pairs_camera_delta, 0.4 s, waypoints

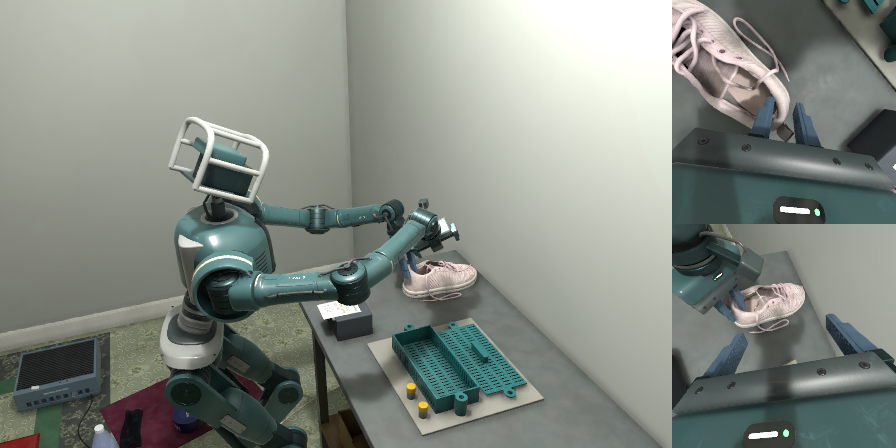R 299 63 1807, 32 34 88, 89 -43 -16, 110. L 238 153 1952, 30 93 19, -67 35 -65, 28. Base. Camera 1133, -4 -89 -46

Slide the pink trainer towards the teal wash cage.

R: position x=+0 y=+0 z=+0 | L: position x=-12 y=+1 z=+0 rotation rx=+0.3 ry=+0.8 rz=+0.6 grip=-7 | base forward=+0 left=+0 turn_left=+0.0
